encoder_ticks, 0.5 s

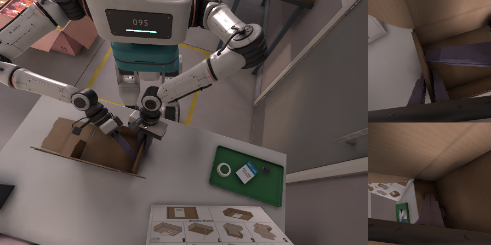R joints 73 48 -93 120 -147 40 144, 517 -35 852, 59 55 -59, -46 -38 -81, 0. L joints 114 11 -128 107 -104 44 77, 485 -4 820, 38 -18 -91, -44 -90 -1, 18. Torso joints 290. Base. Camera 682 66 1548, -40 13 -91, 5 99 12
2880,2590,995,3413,376,2507,3682,0,3347,2168,591,3266,867,2543,2926,18,290,0,0,2048

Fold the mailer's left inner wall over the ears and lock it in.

3019,2621,916,3396,600,2398,3500,4,3349,2156,599,3268,863,2574,3005,17,289,0,0,2048
